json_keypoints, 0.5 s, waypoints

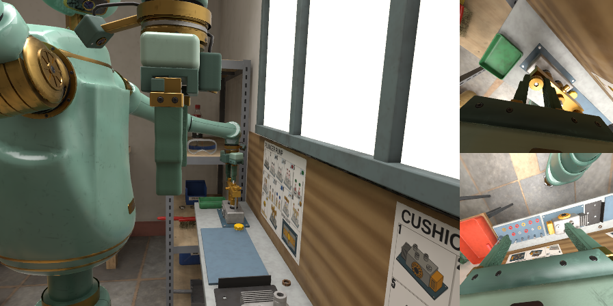R 276 -401 414, 0 0 -100, 0 100 0, 110. L 451 604 152, 1 0 -100, 54 -84 0, 27. Base. Camera 299 -715 480, 11 98 -16, 99 -10 3
{"right": {"points": [276.2, -401.4, 534.4, 276.1, -466.4, 414.4, 276.1, -336.4, 414.4]}, "left": {"points": [450.1, 603.7, 272.1, 463.7, 584.5, 152.1, 438.5, 624.0, 152.1]}, "base": [0.0, 0.0, 0.000]}

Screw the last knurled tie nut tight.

{"right": {"points": [276.4, -401.3, 534.6, 276.4, -466.3, 414.6, 276.3, -336.3, 414.5]}, "left": {"points": [451.2, 603.0, 272.5, 482.6, 599.4, 152.7, 421.4, 608.3, 152.3]}, "base": [0.0, 0.0, 0.001]}
